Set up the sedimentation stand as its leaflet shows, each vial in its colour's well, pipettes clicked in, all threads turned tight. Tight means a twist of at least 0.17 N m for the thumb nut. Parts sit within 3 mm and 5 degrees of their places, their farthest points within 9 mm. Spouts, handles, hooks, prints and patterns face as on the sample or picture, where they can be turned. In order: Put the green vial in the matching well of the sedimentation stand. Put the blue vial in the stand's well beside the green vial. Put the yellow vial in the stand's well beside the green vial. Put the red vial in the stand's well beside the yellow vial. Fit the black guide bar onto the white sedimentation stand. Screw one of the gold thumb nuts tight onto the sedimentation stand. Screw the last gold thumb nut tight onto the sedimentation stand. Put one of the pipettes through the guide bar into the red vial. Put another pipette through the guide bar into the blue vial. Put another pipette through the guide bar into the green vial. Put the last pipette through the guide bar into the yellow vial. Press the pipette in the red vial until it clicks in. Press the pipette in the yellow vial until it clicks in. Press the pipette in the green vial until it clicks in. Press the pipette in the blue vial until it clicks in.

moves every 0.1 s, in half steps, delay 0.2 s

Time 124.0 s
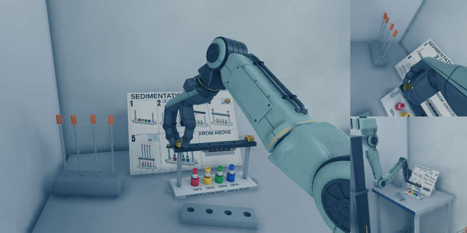C515 R504562397500600499441501581015t515539648i532571649m507575649r487549571e556540306

hold
hold
R502500504500516500500t513533487i496484494r500502499
R502500504500534500500
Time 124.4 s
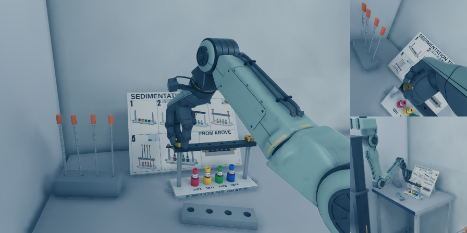C515 R504562398500600500457500590015t514539648i532571649m507575649r487550568e556541303

R501500502500552500500
R501500502499564498500
R501500502499550498500t514534486i496482493m500487494
R501500502502522499500
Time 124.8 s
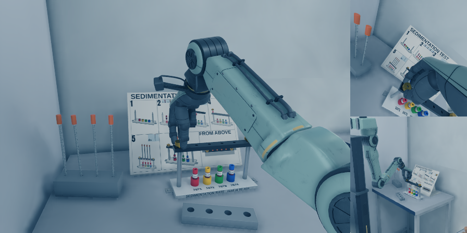C515 R504562398499600500479500598015t514539648i532572650m507573649r487552567e555541302

Rt517534486
hold
hold
Rt512523493i496488496m500491496
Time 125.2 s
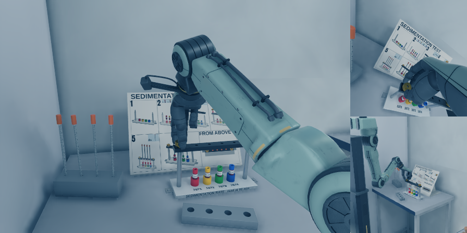C515 R504562398499600501501499600014t513539648i533571650m507574649r487552567e553540303

R501502502t503505499i499497499m500498499
R501502502497502499500t500499500i500501500m500501500
hold
R501500502t501500500i500501500m500501500
R500500500500500500500t501500500
R500498500t501498500i500503500m500504500
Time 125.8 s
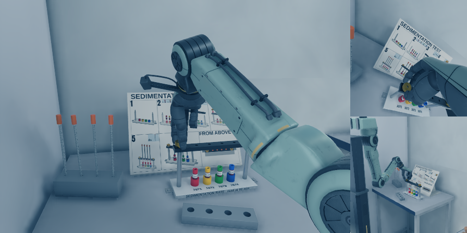C515 R504562398500600500502500600018t512536648i533573650m507575649r487552567e553540303

R500494500t504493500i500509500m500508501r500498504
R500480500t507493500i498509499r500497507
R494466501501498497500t505496500i498505499m501503500r500497508
R468458498502492490500t503500500i498500500m501500500r500499507
